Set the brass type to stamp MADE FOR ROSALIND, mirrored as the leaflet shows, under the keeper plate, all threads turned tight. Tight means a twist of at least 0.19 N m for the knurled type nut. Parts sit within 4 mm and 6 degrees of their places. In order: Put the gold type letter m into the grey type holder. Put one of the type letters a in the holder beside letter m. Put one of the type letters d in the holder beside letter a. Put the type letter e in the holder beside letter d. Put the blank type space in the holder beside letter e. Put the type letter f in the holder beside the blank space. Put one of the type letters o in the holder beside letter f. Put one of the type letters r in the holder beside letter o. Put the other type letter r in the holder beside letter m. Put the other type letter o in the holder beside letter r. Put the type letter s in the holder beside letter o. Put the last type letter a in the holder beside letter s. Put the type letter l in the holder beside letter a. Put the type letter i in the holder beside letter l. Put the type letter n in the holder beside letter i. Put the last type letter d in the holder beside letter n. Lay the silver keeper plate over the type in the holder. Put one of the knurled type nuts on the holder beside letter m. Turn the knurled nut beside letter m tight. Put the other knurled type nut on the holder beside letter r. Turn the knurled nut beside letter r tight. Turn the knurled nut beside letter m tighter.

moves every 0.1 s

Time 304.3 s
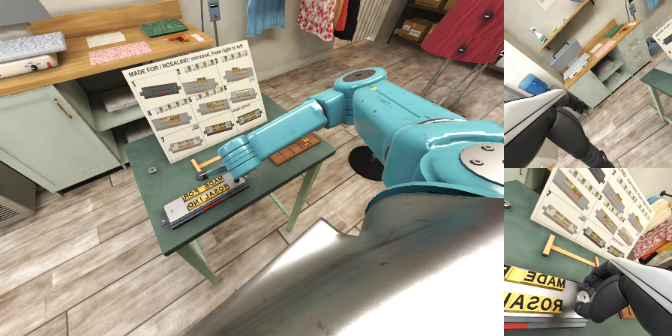C552 R487623337500600500480500598021t516528624i524564625m506564625e557557341 L363528262500600500563500422096t515512623i521394624m504394625e379530191 E462552

R500500500500442500500t499498500i500503500m500502500
R501500500500444500500t499495500i500506500m500507500
R501500500500447500500m500508500e531479492
R500500500499455500500
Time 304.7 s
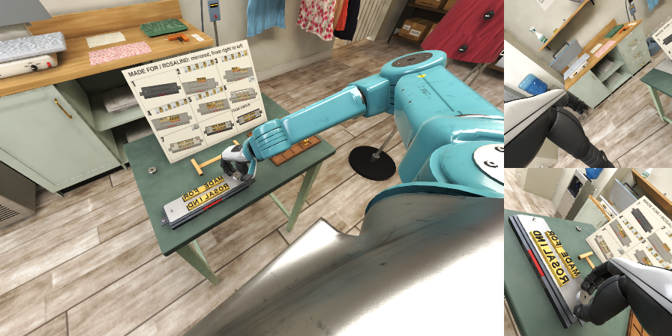C552 R487623336501600500414501551031t515524624i524570625m506569625e575549338 L363528262500600500562500422096t515512623i521394624m504394625e379530191 E462552

R500500501499464501500e506482499
R500500500499468501500
R500500500500470500500
R500500501500472500500m500499500
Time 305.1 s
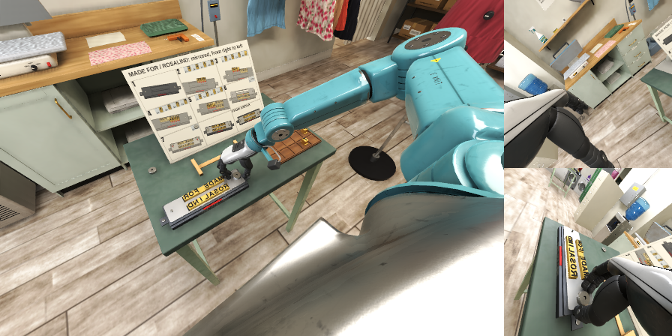C552 R487623336501600500400501503034t515523624i524571625m506572625e575541339 L363528262500600500563500422096t515512623i521394624m504394625e379530191 E462552

R500500502500474500500m500499500e492498503
R500500501500474500500e497512501
R500500499500474500500
R500500499500469500500i500501500
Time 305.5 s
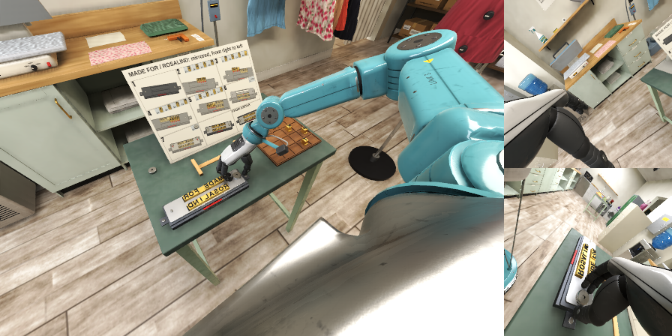C552 R487623337500600500406501465034t515522624i524571625m506571625e572544339 L363528262500600500563500422096t515512623i521394624m504394625e379530190 E462552

R499500499500459500500
R499500499500451500500
R500500500500446500500e457508509
R500500500500443500500
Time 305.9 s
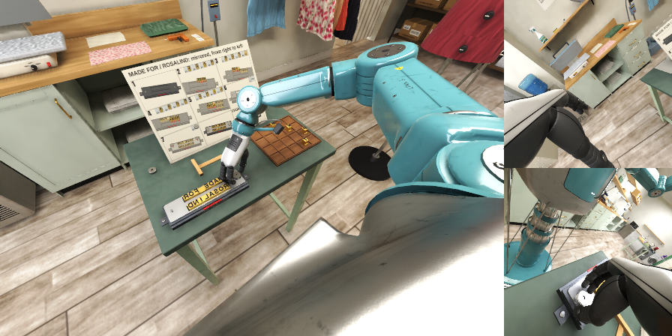C552 R487623337500600500450500413034t515522624i524572625m506571625e559548342 L363528262500600500563500422096t515512623i521394624m504394625e379530190 E462552

R500500500500442500500e447503504
R500500500500442499500
R500500500501442499500
R500501500502442499500e457496496
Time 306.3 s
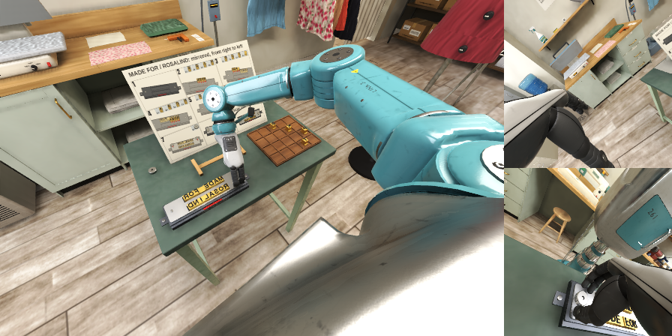C552 R487623336499600499534499406034t515522624i524572625m506571625e538550342 L363528262500600500563500422096t515512623i521394624m504394625e379530191 E462552

R500500501502442500500
R500500502501442500500t501503500i500498500m500496500e472492495
R500500501501442499500t501504500i500497500m500495500
R500500501502449499500t500504500i500497500m500495500
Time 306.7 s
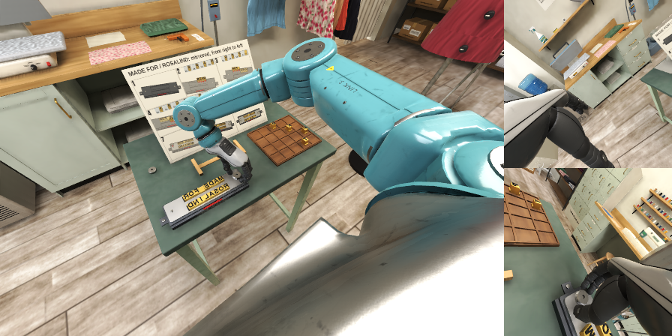C552 R487622336500600499594500465029t515525624i524570625m506568625e526546340 L363527262500600500563500422096t515512623i521394624m504394625e379529191 E462552

R500500501501471500500t500503500i500497500m500495500
Rt500503500i500497500m500495500
R501500501501499500500t500503500i500497500m500495500
Rt500503501i500497501m500499500
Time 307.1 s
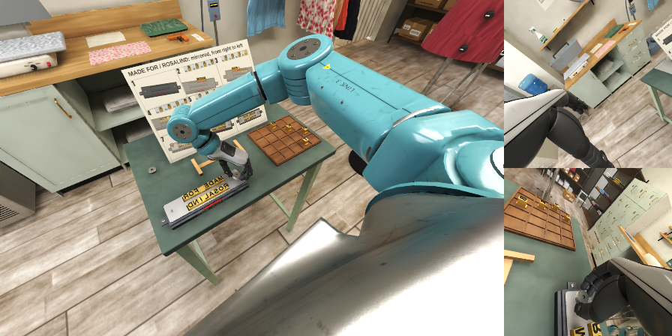C552 R487622336500600500599500490022t515528624i524566625m506563626e525545340 L363527262500600500563500422096t515512623i521394624m504394625e379529191 E462552

Rt500499500i500497500
R500500500500505500500i500496500e498497499
R500500500500517500500i500494500
R499500500500529500500t500505499i499499500m500498499
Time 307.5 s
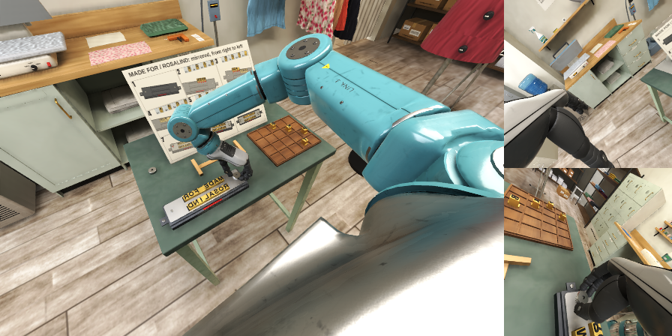C552 R487623337500600500598500479022t515527624i524563626m506563626e525546340 L363528262500600500562500422096t515512623i521394624m504394625e379530191 E462552

R499501500500538500500t501510498i499497498m500495498
R500501500500542500500t501515497i499495498m500493498
R500500500500544500500i499494498m500493498e520504504
R500500500500544501500t502511497m500495498
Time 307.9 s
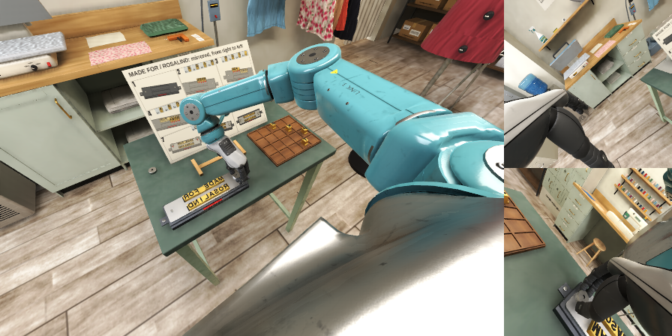C552 R487623337500600500568500427018t514530624i524563625m507562625e531549341 L363528262500600500563500422096t515512623i521394624m504394625e379530190 E462552

R500500500500544501500e527501505
R500500500499543500500t502508498i499496499m499496498
R501500500499543500500
R501500500500544500500e538499501
